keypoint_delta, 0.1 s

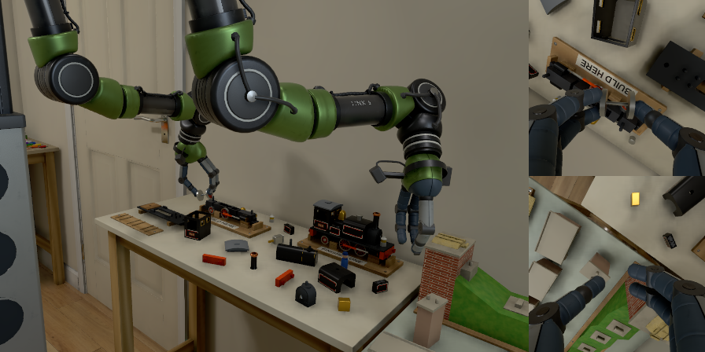R 268 284 686, 0 100 0, 1 0 100, 25, tips 0 -22 145, 12 20 147, -12 20 147. L -160 350 1161, 32 95 0, -90 31 30, 31, tips 0 25 145, 12 -24 146, -12 -24 147. Base. Camera 452, 1 25 97, 100 -4 0

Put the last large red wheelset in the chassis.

R500500500500500495500500504t500500500i500500500m500500500 L524499507507498486470510473t500490497i500508498m500507498 B500500500
